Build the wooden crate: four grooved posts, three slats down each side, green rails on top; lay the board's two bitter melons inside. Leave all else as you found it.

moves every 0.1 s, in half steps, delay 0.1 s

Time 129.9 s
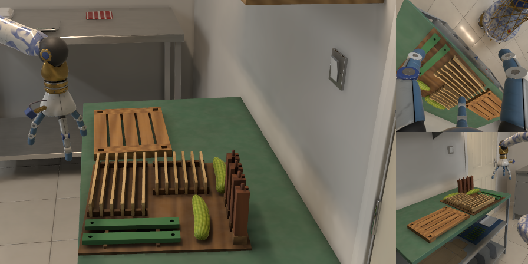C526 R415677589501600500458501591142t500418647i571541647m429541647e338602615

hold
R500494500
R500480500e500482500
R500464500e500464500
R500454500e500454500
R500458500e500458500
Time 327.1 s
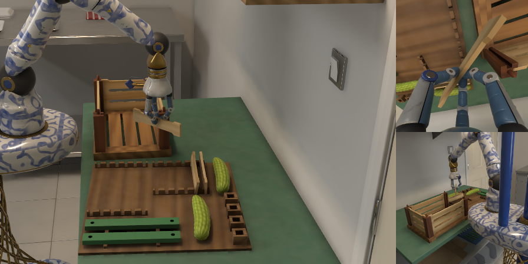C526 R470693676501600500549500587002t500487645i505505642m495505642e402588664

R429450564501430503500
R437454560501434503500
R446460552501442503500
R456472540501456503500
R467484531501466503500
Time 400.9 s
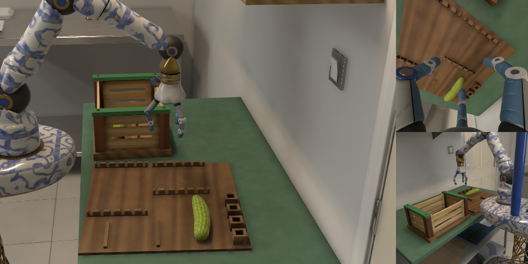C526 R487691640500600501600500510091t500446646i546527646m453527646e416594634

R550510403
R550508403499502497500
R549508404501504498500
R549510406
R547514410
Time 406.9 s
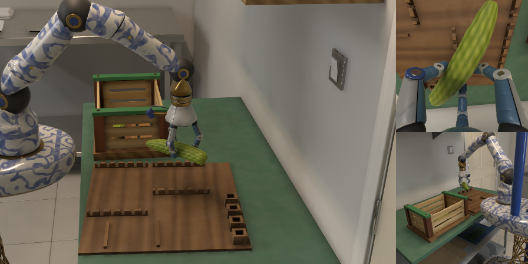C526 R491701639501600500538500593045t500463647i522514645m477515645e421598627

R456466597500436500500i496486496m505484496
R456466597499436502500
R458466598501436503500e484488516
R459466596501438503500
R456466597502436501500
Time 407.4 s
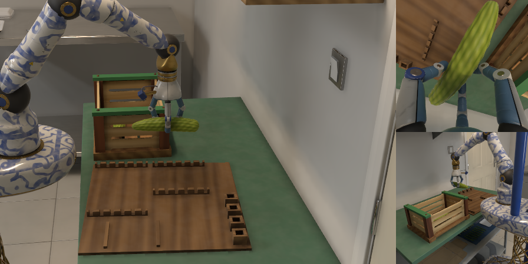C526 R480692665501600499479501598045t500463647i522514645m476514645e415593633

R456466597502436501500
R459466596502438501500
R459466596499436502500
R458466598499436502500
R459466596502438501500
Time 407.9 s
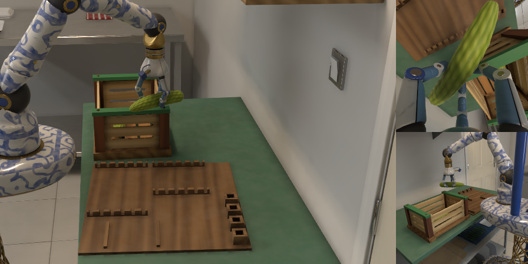C526 R469683691500600499427501569045t500463647i522514645m476514645e414592641

R457468595502438501500
R458468594502438501500
R461472588502442501500
R465480583502446501500i497486496
R467498578502450501500
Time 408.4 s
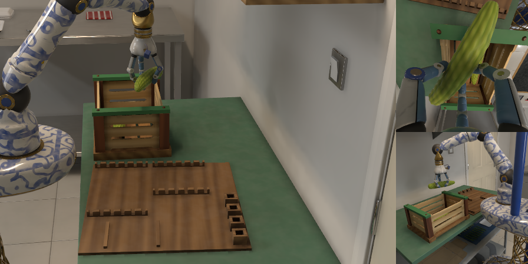C526 R458675717500600500402500519045t500463647i522514645m476514645e418596650

R469520572500452500500
R474546555500464500500
R485562535503478499500
R493558517503488499500
R496544505
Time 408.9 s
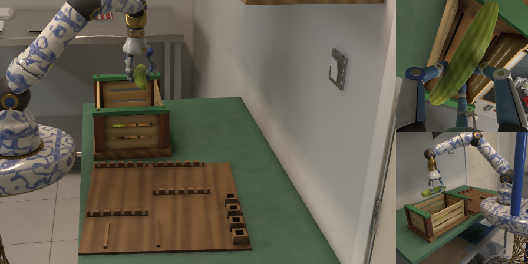C526 R451685731500600500401500485045t500463647i522514645m476514645e424603659

R498524499
hold
R501500498
hold
R500502500
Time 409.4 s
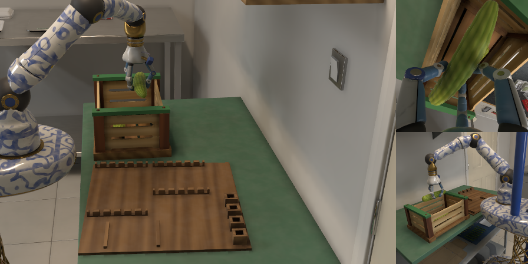C526 R451690732500600500401500485045t500463647i522514645m476514645e424604659

R500518500500498500500
R499538502501496498500
R499560502
R500574500
R500580500t500523492i498486497
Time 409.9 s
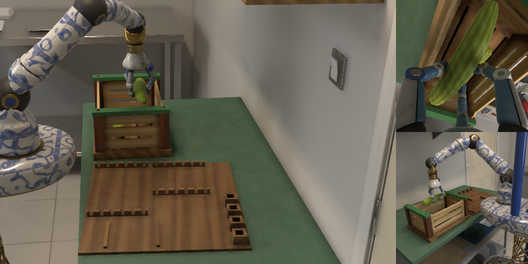C526 R451700732501600500402501483045t500463647i522514645m476514645e428608661

R500582500e527538513
R498582499e527540515
R500576500e520534517
R498562499
R498546499
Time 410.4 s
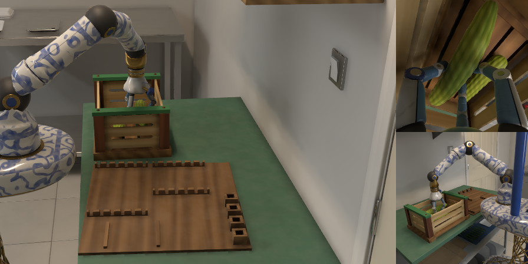C526 R451722732501600500401501483045t500462647i523513645m476514645e434618666

R500528500
R500520500
R500514500
R500510500
R501506498
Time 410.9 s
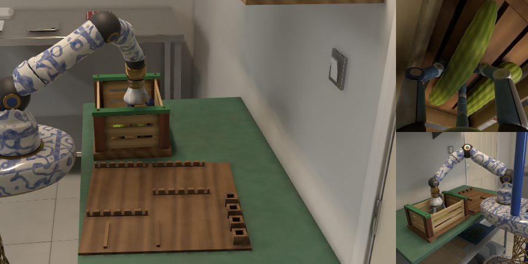C526 R451729732501600500401501483045t500462647i523513645m476514645e435620667

hold
hold
Rt500518495i496494498m506493497
Rt500506498i499497499m501496499
Rt500499500i501500500m499500500
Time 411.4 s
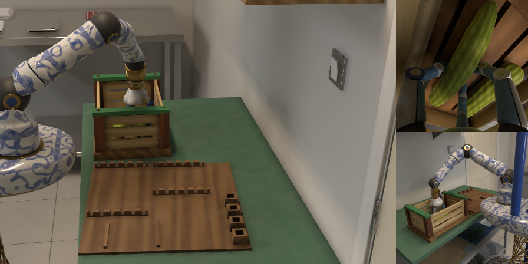C526 R451729732501600501402501483045t500463647i523514645m477515645e435620668

R498502499t500498500i502500500
Rt500498500i502500500m498500500
Rt500498500i503501500m497501500
R501500498t500495500i507503501m492504501
Rt500491500i514507501m487507501
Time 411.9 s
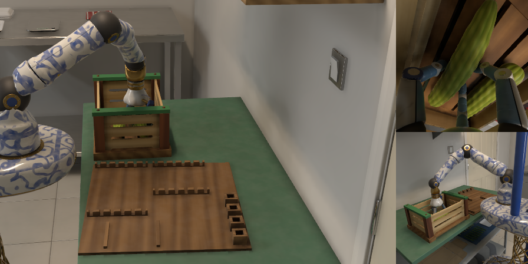C526 R451730732501600500401501483051t500459647i525515645m474516645e435621668

Rt500494500i513507501m488506501
Rt500498500
Rt500502500
hold
hold
hold
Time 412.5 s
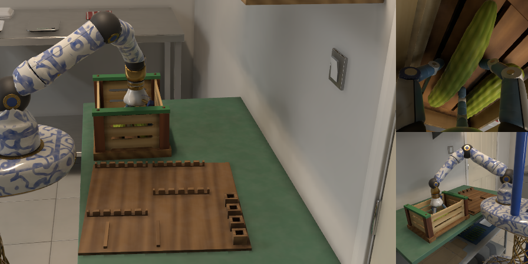C526 R451730732501600500401501483074t500454647i539522646m461523646e435621668

hold
R498500499
R498498499
R498484499
R500468500
R500458500
R499452502
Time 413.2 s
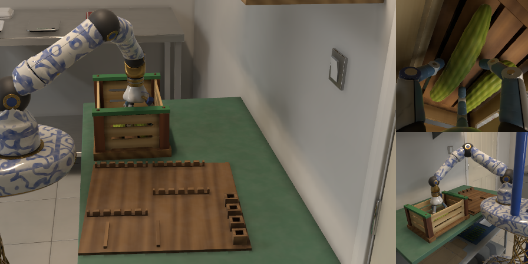C526 R451724732501600500401501483074t500454647i539522646m461523646e434617666

R500438500499498502500
R500422500
R500412500
R500410500
R502418501
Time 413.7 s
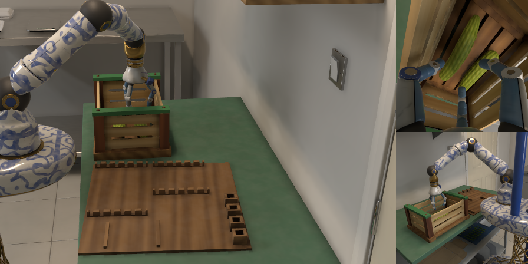C526 R451704732501600501402501482074t500454647i539522646m461523646e428609661

R502434501
R500464500
hold
R500500500
hold
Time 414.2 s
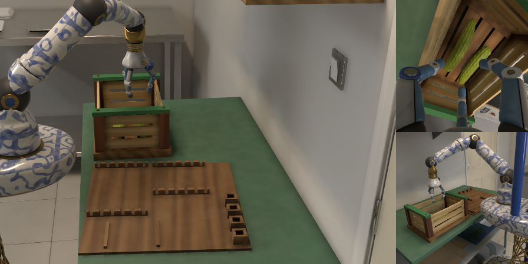C526 R451695732500600500402500482074t500454647i539522646m461523646e426606660

R499498497t500498499i503502500m497502500
R496484486t500492499i508504500m492504500
R495468471t500487500i512507500m488507500
R489450455t500484500i515509500m485508500
R487438443t500483500i516509500m484509500
R485428436t500483500i516509500m484509500
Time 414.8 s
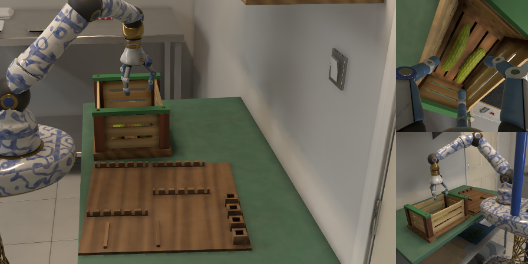C526 R449687725501600501402501482105t500439647i553530647m448530647e420598651

R483424434t500482500i516509500m484509500
R486432439t500490501
R488440446t500495501
R491452457t500496500m499501500
R493466468t500498499
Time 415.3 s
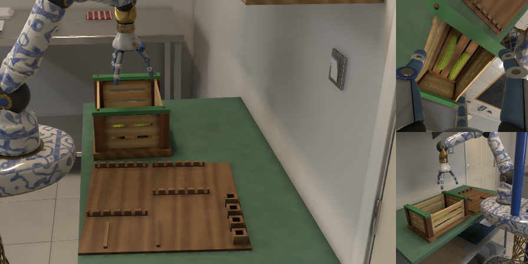C526 R445669709501600501402501482142t500419647i571541647m429541647e405587640

R495482482
R497494495499500502500
hold
hold
hold
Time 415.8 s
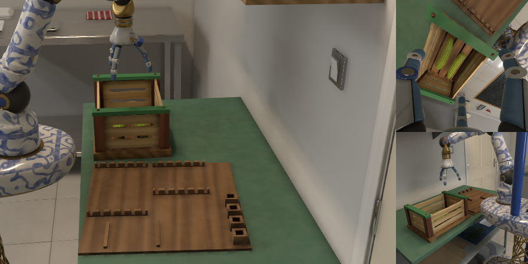C526 R444666706500600500402500482142t500418646i571541647m429541647e402586639

hold
hold
hold
hold
hold
